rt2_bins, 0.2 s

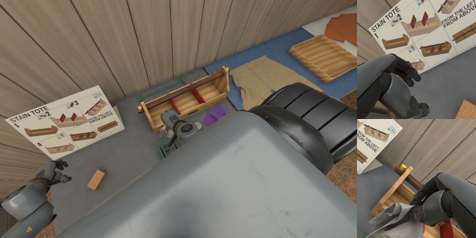R 364 -162 207, 25 -3 -97, 97 -6 26, 0, tips 19 43 123, 25 58 123, 6 50 126, -14 43 56. L 443 327 174, 0 -2 -100, -100 -6 0, 46, tips 17 -15 124, 26 -79 125, 6 -78 125, -13 -40 67. Base. Head -36 64. Camera 100 -36 847, 35 -26 -90, -58 -81 0

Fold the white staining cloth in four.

0 125 160 123 128 146 141 255 128 128 128 128 128 128 128 128 128 128 128 128 128 128 128 128 128 128 132 128 128 128 128 128 128 128 128 128 128 128 128 128 128 128 128 128
